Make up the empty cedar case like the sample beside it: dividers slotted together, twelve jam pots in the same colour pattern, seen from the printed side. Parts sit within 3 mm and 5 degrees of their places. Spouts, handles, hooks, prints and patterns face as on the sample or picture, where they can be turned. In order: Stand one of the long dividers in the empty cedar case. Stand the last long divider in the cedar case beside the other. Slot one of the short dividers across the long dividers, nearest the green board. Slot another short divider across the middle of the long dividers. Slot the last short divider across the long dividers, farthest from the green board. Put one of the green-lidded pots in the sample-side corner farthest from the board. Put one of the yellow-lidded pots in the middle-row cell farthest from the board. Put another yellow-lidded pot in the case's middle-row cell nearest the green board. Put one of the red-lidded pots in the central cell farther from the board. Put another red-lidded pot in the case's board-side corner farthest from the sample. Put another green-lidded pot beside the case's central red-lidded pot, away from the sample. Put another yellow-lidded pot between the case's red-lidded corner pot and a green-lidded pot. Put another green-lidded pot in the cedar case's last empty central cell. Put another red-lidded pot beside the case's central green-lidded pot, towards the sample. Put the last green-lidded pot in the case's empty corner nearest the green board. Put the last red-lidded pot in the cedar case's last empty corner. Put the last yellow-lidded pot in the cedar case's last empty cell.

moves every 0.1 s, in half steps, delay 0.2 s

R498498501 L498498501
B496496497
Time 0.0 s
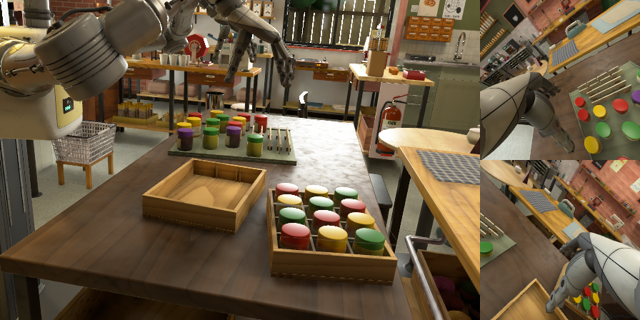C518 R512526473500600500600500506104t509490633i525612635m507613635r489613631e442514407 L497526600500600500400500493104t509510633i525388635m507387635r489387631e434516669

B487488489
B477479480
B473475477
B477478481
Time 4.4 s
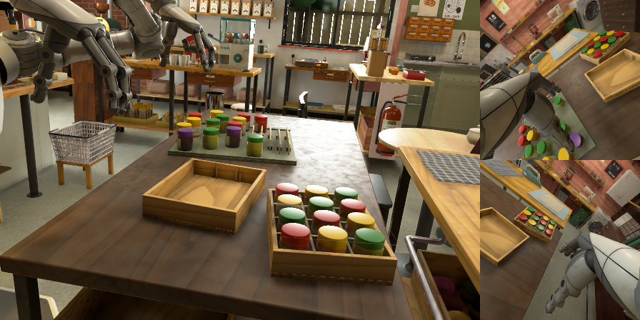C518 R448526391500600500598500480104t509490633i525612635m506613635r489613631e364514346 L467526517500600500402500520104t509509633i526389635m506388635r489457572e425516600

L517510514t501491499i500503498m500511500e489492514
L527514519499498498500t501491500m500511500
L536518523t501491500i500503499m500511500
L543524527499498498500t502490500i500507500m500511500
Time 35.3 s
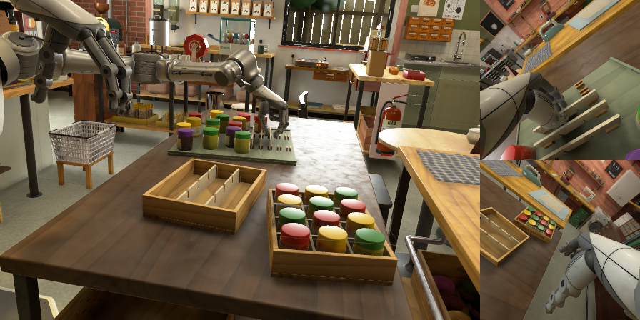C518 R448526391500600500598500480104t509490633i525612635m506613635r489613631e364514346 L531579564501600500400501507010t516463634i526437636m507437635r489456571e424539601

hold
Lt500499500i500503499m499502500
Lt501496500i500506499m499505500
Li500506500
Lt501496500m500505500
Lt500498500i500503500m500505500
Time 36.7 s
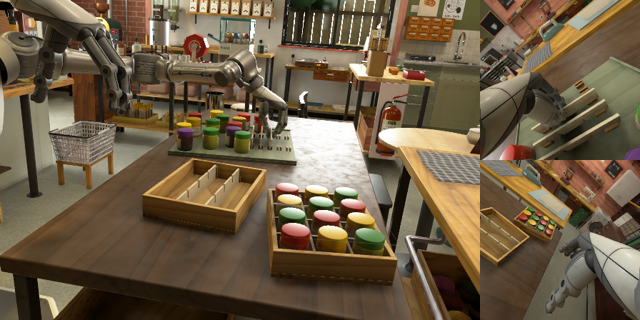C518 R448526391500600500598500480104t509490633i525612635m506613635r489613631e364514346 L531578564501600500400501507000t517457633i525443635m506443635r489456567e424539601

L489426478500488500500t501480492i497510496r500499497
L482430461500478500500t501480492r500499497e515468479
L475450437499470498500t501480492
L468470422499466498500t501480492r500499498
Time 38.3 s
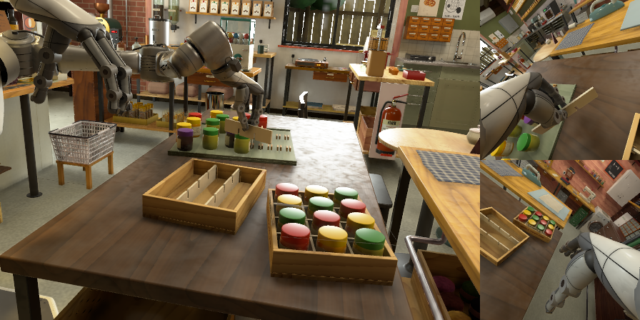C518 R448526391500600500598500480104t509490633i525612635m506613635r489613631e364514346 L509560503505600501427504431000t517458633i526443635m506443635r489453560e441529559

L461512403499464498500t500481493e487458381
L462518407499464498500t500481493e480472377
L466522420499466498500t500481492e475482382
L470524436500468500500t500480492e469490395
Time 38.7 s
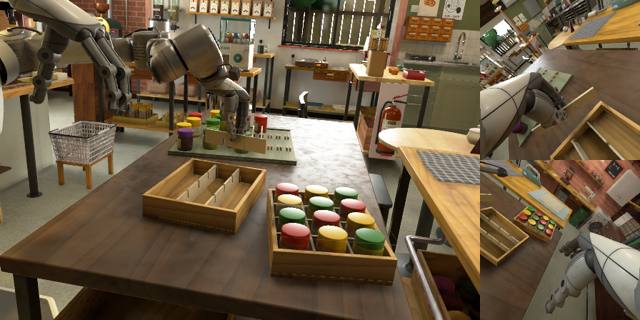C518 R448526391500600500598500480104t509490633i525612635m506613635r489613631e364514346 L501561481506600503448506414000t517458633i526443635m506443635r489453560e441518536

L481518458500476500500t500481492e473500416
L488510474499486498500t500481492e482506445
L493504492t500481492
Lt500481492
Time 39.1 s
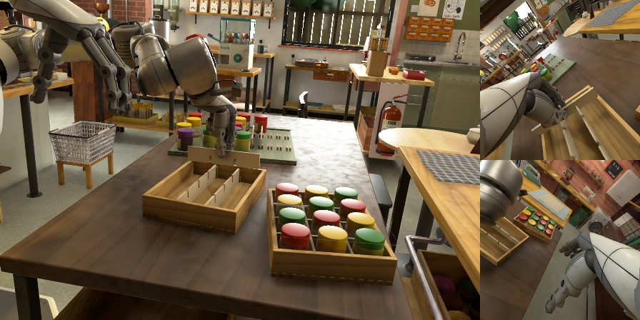C518 R448526391500600500598500480104t509490633i525612635m506613635r489613631e364513346 L496566466506600505469506405000t517458634i526443635m506443635r489453560e436515514

Lt499481492
Lt499481492
Lt499481492
Lt499481492
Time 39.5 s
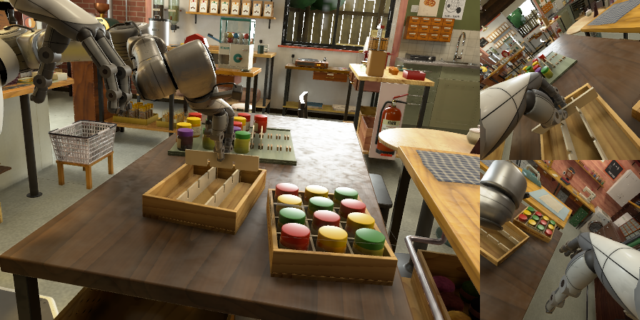C518 R448526391500600500598500480104t509490633i525612635m506613635r489613631e364513346 L495567465506600505472506404000t517458633i526443635m506443635r489453560e435515512

L497500505500498500500t499481492
L496500507t499481492
Lt499481492
Lt499481492
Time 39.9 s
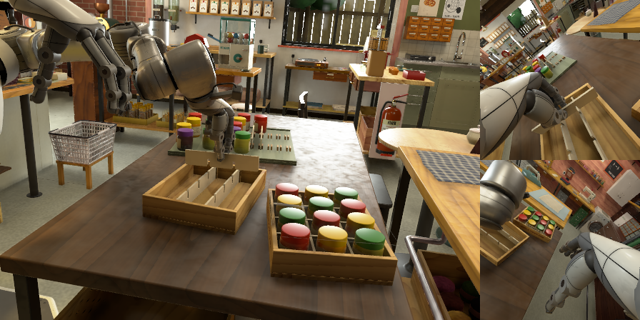C518 R448526391500600500598500480104t509490633i525612635m506613635r489613631e364513346 L495567465506600505472506404000t517458633i526443635m506443635r489453560e435515512

Lt499481492
Lt499481492
L497498503500502500500t499481493
L496500501504504499500t499481493e493498492
L496504501504506499500t498481492e494490487
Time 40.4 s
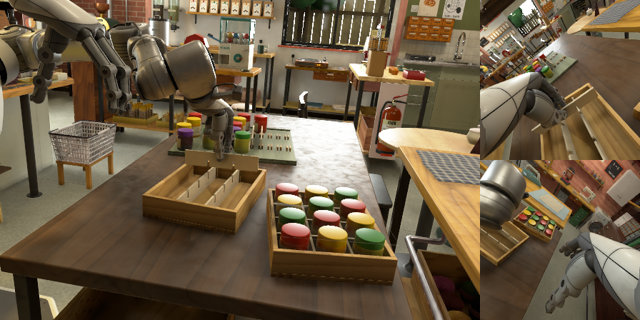C518 R448526391500600500598500480104t509490633i525612635m506613635r489613631e364513346 L495567465506600505472506404000t517458633i526443635m506443635r489453560e435516512

L496504501t498481492i498510496e495492491
L495506504502502499500t498481492e495494491
L497508503t498481492e493496492
L497506503t498481492e495496489
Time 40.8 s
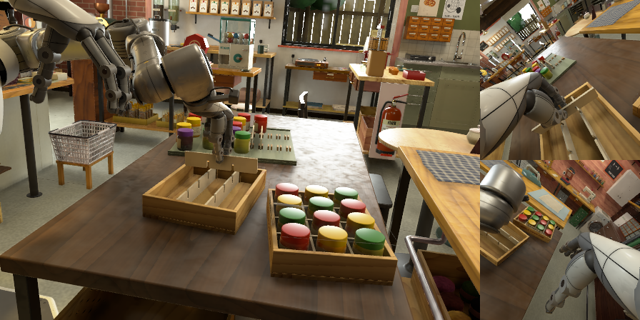C518 R448526391500600500598500480104t509490633i525612635m506613635r489613631e364514346 L495568465507600507469509405000t517458633i526443635m506443635r489453560e435513512

L497504503t498481492e495498491
L497506503499500504500t498481492e494502487
L499506502500500506500t498481492e494506479
L499504502502500506500t498481492e493506475
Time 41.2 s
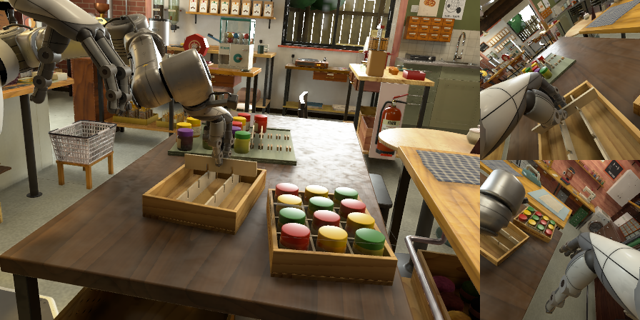C518 R448526391500600500598500480104t509490633i525612635m506613635r489613631e364514346 L495570465507599508469509405000t517458633i526443635m506443635r489453560e434511511

Lt498481493
Lt498481493
Lt498481492
Lt498481492
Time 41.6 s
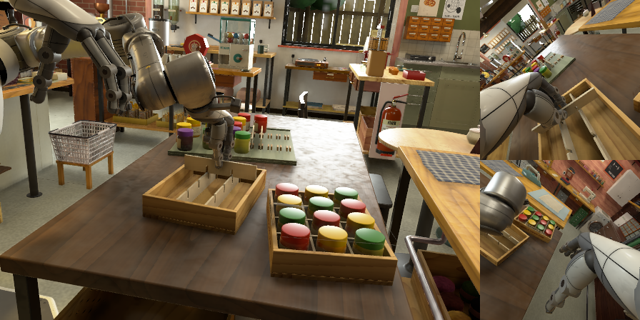C518 R448526391500600500598500480104t509490633i525612635m506613635r489613631e364513346 L495571465503600508469509405000t517458633i526443635m506443635r489453560e434511509

L499498502500498500500t498481492
L499500502t498481492
L499504504499498502500t498481492e493502483
L499508504t498481492e493500483
L499510502t498481492e494504485
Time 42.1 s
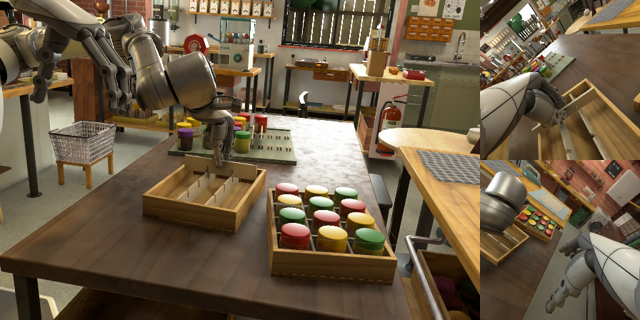C518 R448526391500600500598500480104t509490633i525612635m506613635r489613631e364513346 L495571465503600508470509405000t517458633i526443635m506443635r489453560e433512508

L497514503t497481493
L497518503t497481493
L497520503t497481493i497511496
L497520503t497481492
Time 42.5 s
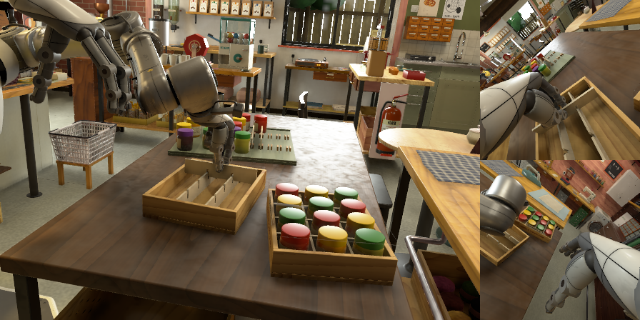C518 R448526391500600500598500480104t509490633i525612635m506613635r489613631e364514346 L495574465502600508470508405000t517458633i526443635m506443635r489453560e433511507

L497518503t497481492
L499514502t497481492
L499510502t497481492
L497506503t497481492
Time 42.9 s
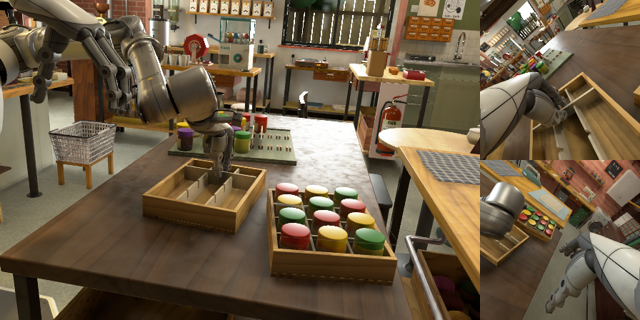C518 R448526391500600500598500480104t509490633i525612635m506613635r489613631e364514346 L495578465502600508470508405000t517458634i526443635m506443635r489453560e433513507

Lt497481492
Lt497481492
Lt497481492
Lt497481492
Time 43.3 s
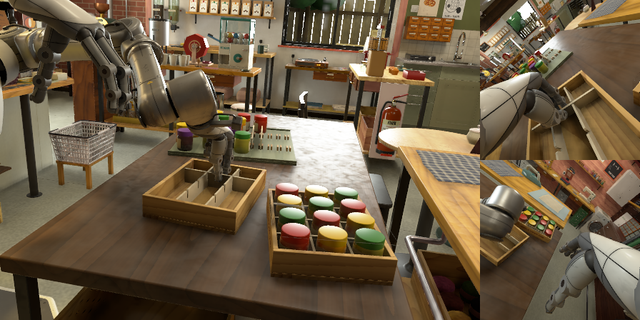C518 R448526391500600500598500480104t509490633i525612635m506613635r489613631e364514346 L495579465502600508470508405000t517458633i526443635m506443635r489453560e433514507

L497498503t497481492
Lt497481492
Lt497481492
Lt497481492
Lt498488496i498506498m500505498
Lt500498500i500501500m500501500
Lt500501500i500499500m500499500
hold
Lt500500499i500499499m500499499
Lt500501500i500499500m500499500
Lt500502500i500497500m500497500
Lt500503500m500498500
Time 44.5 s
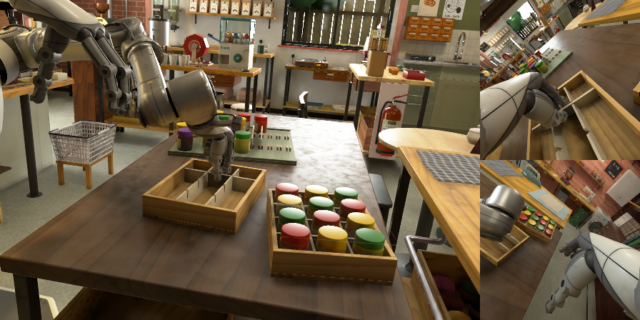C518 R448526391500600500598500480104t509490633i525612635m506613635r489613631e364514346 L495579465502600508470508405003t517460634i526441635m506441635r489453560e433514507

Lt500502500i500498500m500497500r500501502
Li500497500r500502505
L499494502r500503507
L499486502t500500501r500502507
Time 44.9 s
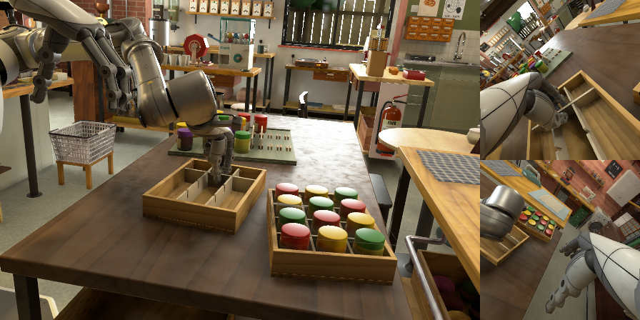C518 R448526391500600500598500480104t509490633i525612635m506613635r489613631e364514346 L495579465502600508470508405008t516462634i526438635m507438635r489454561e433514507

L498472507m500499500r500501505
L500450513500504500500r500500503e495466506
L503440524500512500500r500500502e501450525
L509446545500522500500
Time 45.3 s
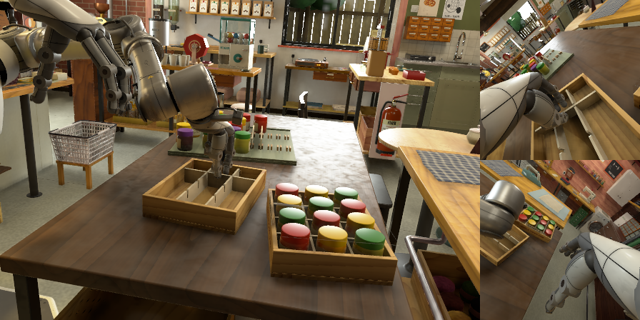C518 R448526391500600500598500480104t509490633i525612635m506613635r489613631e364514346 L495575465502600508470508405010t516463634i526436635m507437635r489456570e433513508

L516466568500530500500
L524484589498536501500
L528494602498538501500
L530498608498538501500e509478622
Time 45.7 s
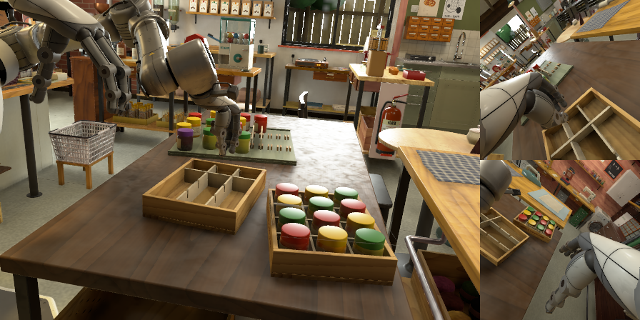C518 R448526391500600500598500480104t509490633i525612635m506613635r489613631e364513346 L498566476504600508453509412010t516462635i526436635m507436635r489456571e435501520

L531498610498536501500e501482621
L529496610498538501500e496490618
L529498610500538500500e487496619
L531500610500538500500e482504614
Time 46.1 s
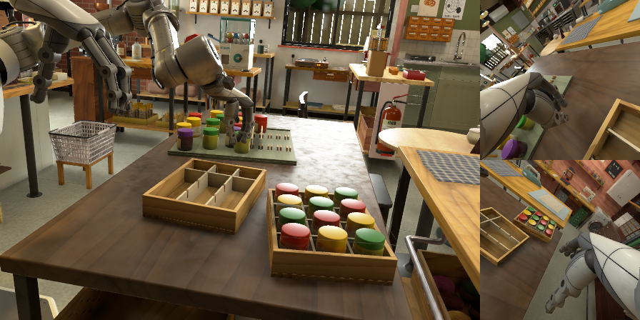C518 R448526391500600500598500480104t509490633i525612635m506613635r489613631e364514346 L505566499505600505430507429010t516462635i526436635m507436635r489456571e437495548

L531500610498538501500e476508609
L531498610498536501500e469508605
L531496610498536501500e466512598
L531498610498538501500e464514590
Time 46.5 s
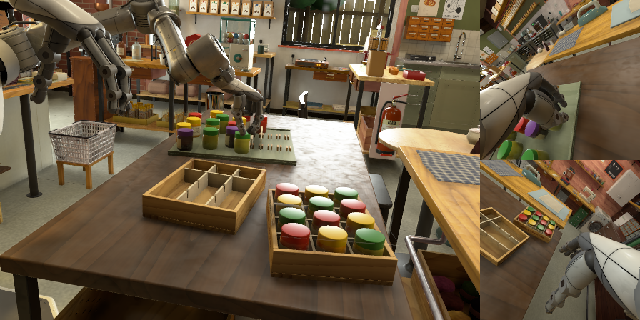C518 R448526391500600500598500480104t509490633i525612635m506613635r489613631e364514346 L511566522506600504413507451010t516462635i526436635m507436635r489456571e432495574

L531498610500538500500e463516580
L531498610500538500500e464516569
L530500602498538501500e468514555
L527504590498536499500e475514543
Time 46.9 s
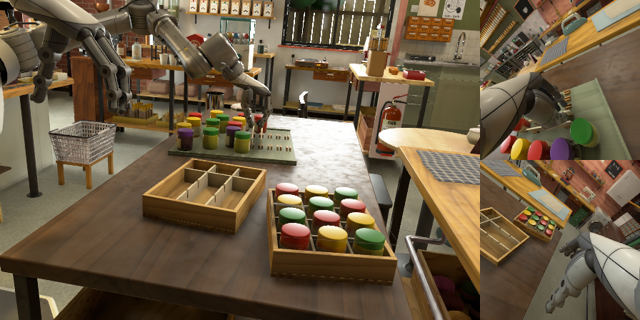C518 R448526391500600500598500480104t509490633i525612635m506613635r489613631e364514346 L518566545505600502403506478010t516462635i526436635m507436635r489456571e423496594

L519508571499532498500
L512508547499522498500
L507506525500514500500
L503502510
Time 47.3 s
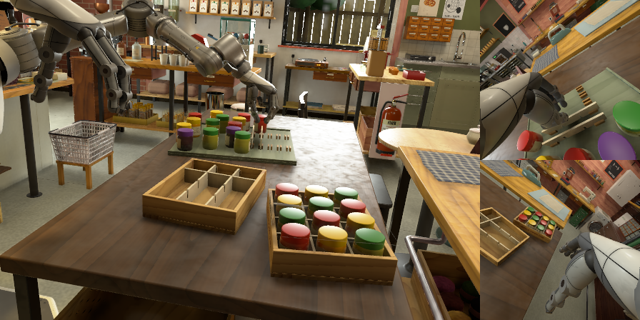C518 R448526391500600500598500480104t509490633i525612635m506613635r489613631e364514346 L523567562506600500400506503010t516462635i526436635m507436635r489456571e417499604

hold
hold
hold
hold
hold
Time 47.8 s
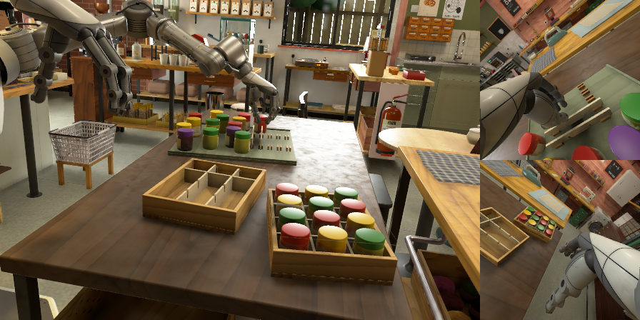C518 R448526391500600500598500480104t509490633i525612635m506613635r489613631e364514346 L524568564506600500400506507010t516462635i526436635m507436635r489456571e416500605

L498498499
L497498497
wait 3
L500508500501500502500
L500520500499500504500
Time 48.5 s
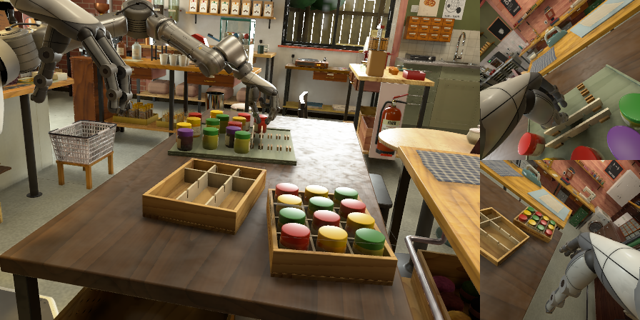C518 R448526391500600500598500480104t509490633i525612635m506613635r489613631e364514346 L523568564506600500400506507010t516462635i526436635m507436635r489456571e416500605

L500534500500500506500
L501542502502500506500
L500538500
L498526501
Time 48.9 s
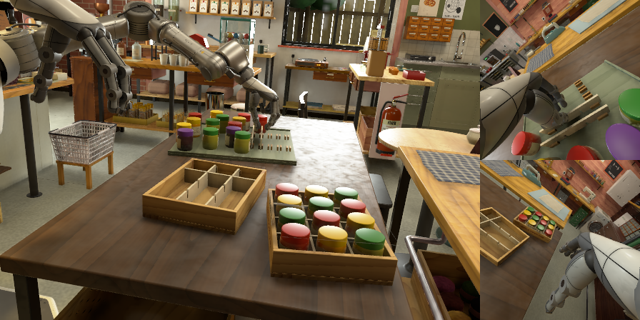C518 R448526391500600500598500480104t509490633i525612635m506613635r489613631e364514346 L524574564502600500400502507010t516462635i526436635m507436635r489456571e418502604

L498512501
hold
hold
hold
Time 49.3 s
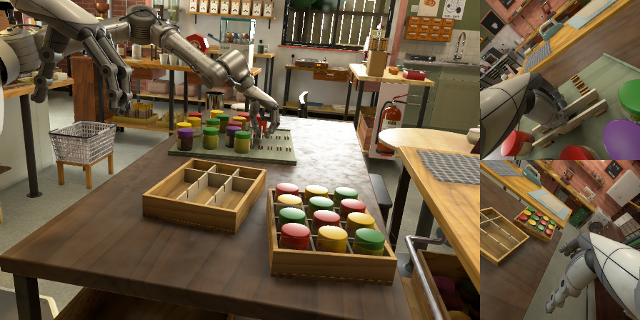C518 R448526391500600500598500480104t509490633i525612635m506613635r489613631e364514346 L524579564501600500400501507010t516462635i526436635m507436635r489456571e420505603

Lt501496500i499503500m500503500
Lt501494500i499505500m500504500
Li500505500m500504500
Lt500499500i500505500m500504500
Li500505500m500504500
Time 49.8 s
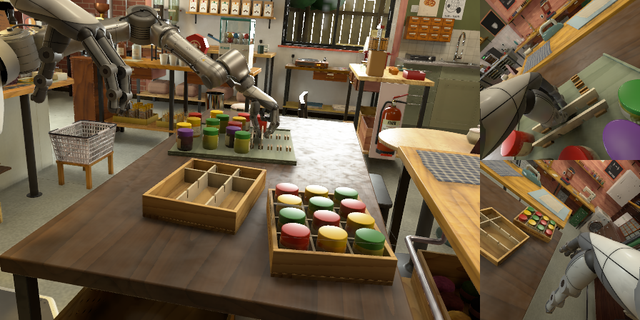C518 R448526391500600500598500480104t509490633i525612635m506613635r489613631e364514346 L524579564501600500400501507005t517460635i525438636m507439635r489456571e420505603

Lt500498499i500501499m501500500
Lt501488496i499503498m500502498r500500499
Lt503479493i498506497m499505497r500500497
Lt503475490i497511496m499509495
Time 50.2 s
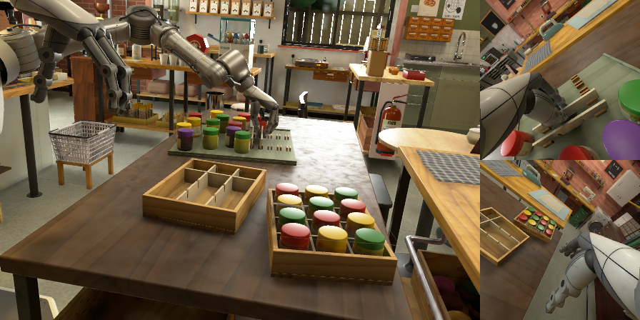C518 R448526391500600500598500480104t509490633i525612635m506613635r489613631e364514346 L524579564501600500400501507002t517460635i526443636m507442635r489456571e420505603

Lt503477490r500500497
L498492501t502478491m499510495r500500497
L498482501t502478491i498511495r500500497
L498462499500502500500t502478491r500500497e500482492
